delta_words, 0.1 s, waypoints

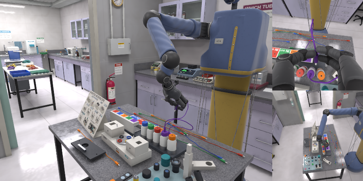R 258 405 1082, 44 79 43, 69 0 -72, 1, tips 0 -16 158, 15 4 160, -15 11 162. Base. Camera 690, 0 27 96, 100 1 0

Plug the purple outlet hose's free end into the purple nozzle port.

R left 36 up 25 away 5 tipaway 4 cw 11 tipright 4 close 1t500507497i500497498m500491495 B500500500
